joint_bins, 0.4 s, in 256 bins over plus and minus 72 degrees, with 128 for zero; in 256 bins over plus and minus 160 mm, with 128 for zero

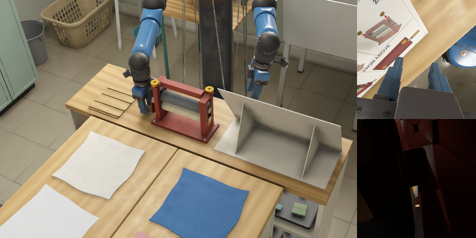R joints 1 17 69 2 -85 -69, 538 -221 26, 1 3 -100, 93 -38 0, 40. L joints 3 19 86 12 -102 -77, 558 198 142, 5 -20 -98, -97 -24 0, 43. Torso joints 844. Base. Camera 1963 204 1342, -71 -15 -69, -14 99 -7

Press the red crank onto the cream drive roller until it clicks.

128 127 133 128 124 128 107 128 128 128 128 128 128 115 128 128 128 128
